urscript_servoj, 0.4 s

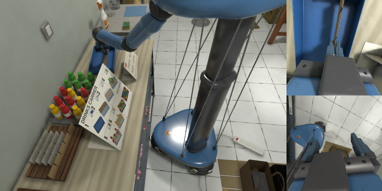R joints 49 4 110 0 -114 -49, 321 -495 929, 0 0 -100, 0 -100 0, 94. L joints 22 34 55 14 -77 -49, 654 396 885, 28 -13 -95, -42 -91 0, 6. Torso joints 753. Base. Camera -588 613 1761, 60 -24 -76, -45 -89 -7
servoj([0.8585, 0.0712, 1.9149, -0.0015, -1.9863, -0.8593]) # right
rq_move(0) # right
servoj([0.3896, 0.6010, 0.9549, 0.2368, -1.3451, -0.8509]) # left
rq_move(238) # left
set_torso([0.753])
set_base([0.000, 0.000, 0.0000])

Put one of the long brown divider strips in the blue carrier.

servoj([0.3908, 0.6198, 0.8360, 0.2440, -1.2496, -0.8759]) # left
rq_move(208) # left
set_base([0.000, 0.000, 0.0001])
